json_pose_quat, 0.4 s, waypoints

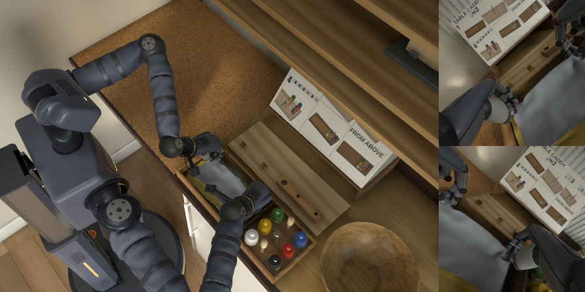R 460 -296 59, 18 8 -98, 94 27 19, 0, tips 16 43 122, 24 56 125, 6 54 123, -10 43 56, -22 42 51. L 435 -103 58, 19 -3 -98, -98 4 -19, 0, tips 18 -44 122, 23 -57 125, 5 -49 123, -10 -43 56, -22 -42 51. Base. Camera 67 -691 1332, 27 42 -87, 84 -55 0
{"right": {"position": [0.460, -0.296, 0.059], "rotation": [0.047, 0.599, 0.795, 0.084], "gripper": 0.000, "thumb": [0.016, 0.043, 0.122], "index": [0.024, 0.056, 0.125], "middle": [0.006, 0.054, 0.123], "ring": [-0.010, 0.043, 0.056], "little": [-0.022, 0.042, 0.051]}, "left": {"position": [0.435, -0.103, 0.058], "rotation": [0.057, -0.688, 0.719, -0.075], "gripper": 0.000, "thumb": [0.018, -0.044, 0.122], "index": [0.023, -0.057, 0.125], "middle": [0.005, -0.049, 0.123], "ring": [-0.010, -0.043, 0.056], "little": [-0.022, -0.042, 0.051]}, "base": [0.000, 0.000, 0.000]}

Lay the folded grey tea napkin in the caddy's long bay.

{"right": {"position": [0.462, -0.296, 0.058], "rotation": [0.051, 0.599, 0.794, 0.088], "thumb": [0.018, 0.061, 0.114], "index": [0.021, 0.044, 0.120], "middle": [0.005, 0.046, 0.119], "ring": [-0.011, 0.043, 0.056], "little": [-0.021, 0.041, 0.051]}, "left": {"position": [0.437, -0.103, 0.057], "rotation": [0.058, -0.688, 0.719, -0.079], "thumb": [0.018, -0.061, 0.114], "index": [0.021, -0.044, 0.120], "middle": [0.005, -0.045, 0.120], "ring": [-0.010, -0.042, 0.056], "little": [-0.021, -0.041, 0.051]}}
